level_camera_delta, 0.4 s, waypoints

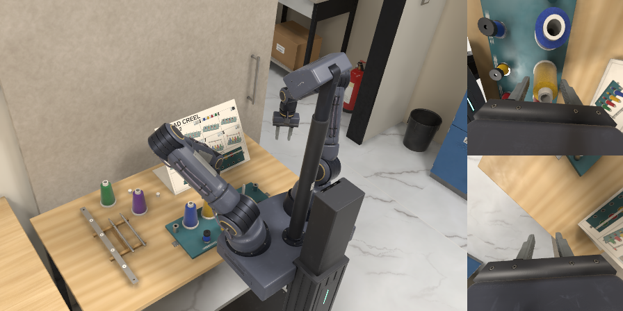R 303 1256 1643, 0 100 -1, -100 0 3, 43. L -9 1347 1313, 0 100 0, -62 0 79, 64. Base. Camera 1436, 4 64 77, 100 -7 0

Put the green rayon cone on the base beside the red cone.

R500500500500500500500 L488434502501490499521 B500500500
